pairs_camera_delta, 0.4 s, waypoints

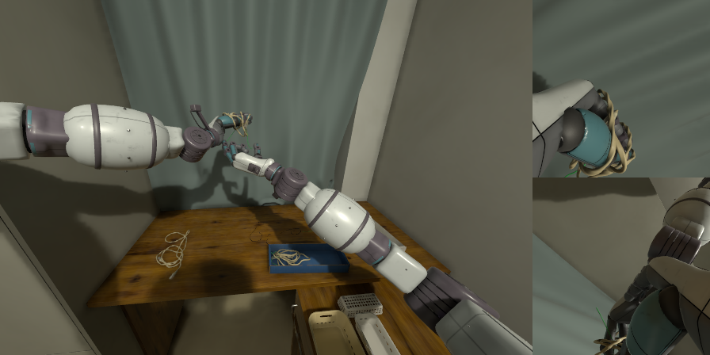R -96 -122 671, -28 -71 65, -91 -2 -41, 71, tips 22 -4 153, 21 120 155, 9 54 93. L -78 -231 694, 88 -34 34, 45 35 -82, 0, tips 23 -49 155, 31 -65 156, 6 -62 154. Base. Head 0 23. Camera 770, 0 -92 -39

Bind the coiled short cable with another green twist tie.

R: position x=+0 y=+0 z=+0 grip=-1 thumb thumb_x=+0 thumb_y=+0 thumb_z=+1 index index_x=+0 index_y=+0 index_z=+0 middle middle_x=+0 middle_y=+0 middle_z=-1 | L: position x=+3 y=+0 z=-1 grip=+1 thumb thumb_x=+0 thumb_y=-20 thumb_z=-7 index index_x=-2 index_y=+14 index_z=-5 middle middle_x=+1 middle_y=+5 middle_z=-2 | base forward=+0 left=+0 turn_left=+0.0
